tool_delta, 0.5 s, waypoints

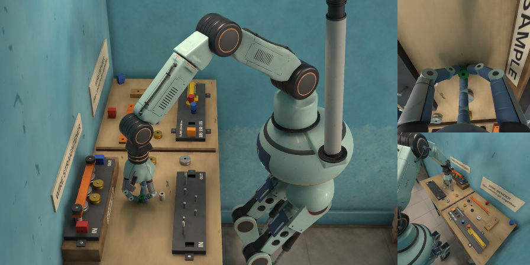R -166 1113 1183, 0 100 0, -77 0 63, 16, tips 0 -17 145, 14 8 145, -14 8 145. Base. Camera 1132, 0 59 81, 100 -1 0

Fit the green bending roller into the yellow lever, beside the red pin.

R478505440500500499484t500520489i475486483m525486484
